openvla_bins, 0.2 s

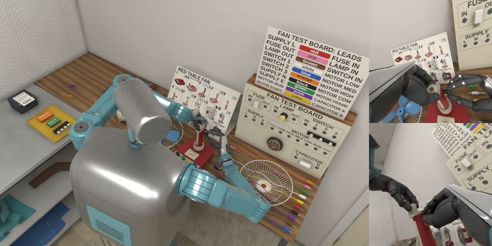R 116 55 1499, -79 -45 42, 53 -85 7, 8, tips 15 33 124, 21 54 126, 4 57 125. L 72 17 1483, 31 70 65, -14 70 -70, 19, tips 16 -29 125, 21 -63 125, 5 -64 126. Base. Camera 1281, 2 -70 -71

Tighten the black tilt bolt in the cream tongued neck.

128 128 128 128 128 128 0 128 135 125 128 124 126 128 126 128 128 128 128 128 128 128 11 128 127 127 128 128 128 128 128 128 128 128 128
